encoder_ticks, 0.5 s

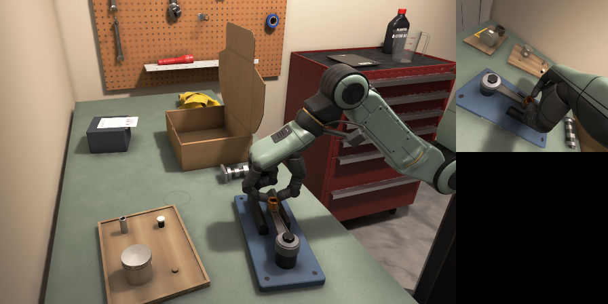R joints 4 4 128 -2 -94 2, 548 -19 81, 0 0 -100, 99 -12 0, 7, tips 23 37 129, 24 72 130, 8 54 78, -14 51 70. Torso joints 652. Base. Camera 778 496 490, -23 -85 -47, -97 25 1
2095,2089,3503,2031,973,2071,7,23,37,129,24,72,130,8,54,78,-14,51,70,652,0,0,2048

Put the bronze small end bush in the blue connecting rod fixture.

2093,2088,3502,2029,975,2073,0,23,40,127,25,68,129,8,54,78,-14,51,70,652,0,0,2048
